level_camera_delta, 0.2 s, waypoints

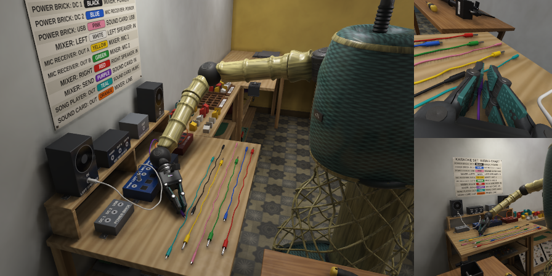R -83 732 866, 41 37 -83, -90 0 -44, 10. Base. Camera 762, 1 46 89, 100 -2 0

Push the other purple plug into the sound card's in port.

R501502500500500500496 B500500500
